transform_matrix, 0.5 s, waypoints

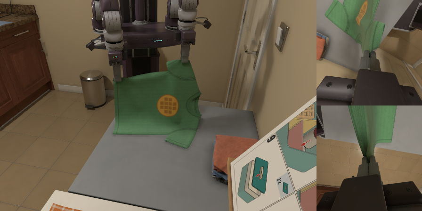R 435 -140 1012, 0 0 -100, 100 0 0, 5. L 435 137 1078, -1 0 -100, -100 1 1, 3. Base. Camera 1300 -109 1424, -83 13 -54, 15 99 1
right matrix: 0.001 1.000 -0.003 0.435 1.000 -0.001 0.000 -0.140 0.000 -0.003 -1.000 1.012; gripper: 0.005
left matrix: -0.006 -1.000 -0.007 0.435 -1.000 0.006 0.003 0.137 -0.003 0.007 -1.000 1.078; gripper: 0.003
base: 0.000 0.000 0.000

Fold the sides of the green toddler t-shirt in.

right matrix: 0.012 1.000 -0.003 0.436 1.000 -0.012 0.000 -0.141 0.000 -0.003 -1.000 1.049; gripper: 0.007
left matrix: -0.014 -1.000 -0.008 0.435 -1.000 0.014 0.002 0.136 -0.002 0.008 -1.000 1.114; gripper: 0.001
